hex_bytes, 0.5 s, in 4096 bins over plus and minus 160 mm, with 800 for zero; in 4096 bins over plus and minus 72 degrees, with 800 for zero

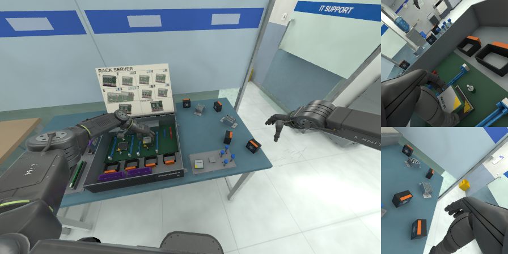R 361 419 380, 0 100 0, 8 0 100, 81, tips 13 -10 103, 18 89 104, 3 90 105, -11 90 102, -24 88 86. L -259 598 470, 0 100 0, -98 0 -18, 47, tips 13 -10 105, 20 -69 106, 5 -69 105, -8 -35 50, -18 -34 45. Base. Camera 638, 0 72 69, 100 0 0

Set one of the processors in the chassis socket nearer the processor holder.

80080080080080080000080080080080080080080080080080080080080080080080B7F98767ED81C7F29A7800800800800800800800800800800800800800800800800800800
